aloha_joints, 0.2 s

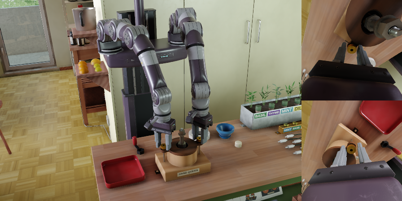R joints -14 82 -2 64 0 36 -122, 556 -66 132, 0 0 -100, -69 -72 0, 36. L joints -11 72 18 51 0 39 128, 555 97 130, -1 1 -100, -89 -45 1, 35. Torso joints 914. Base. Camera 1555 -349 807, -89 21 -41, 25 97 -5
[-0.186, 1.265, 0.323, 0.890, -0.006, 0.676, 2.233, 0.38, -0.244, 1.425, -0.036, 1.117, 0.000, 0.633, -2.136, 0.38, 0.914, 0.000, 0.000, 0.000]

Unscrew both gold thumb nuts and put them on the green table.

[-0.186, 1.261, 0.327, 0.895, -0.003, 0.670, 1.724, 0.38, -0.244, 1.423, -0.027, 1.107, 0.001, 0.636, -1.630, 0.38, 0.914, 0.000, 0.000, 0.000]
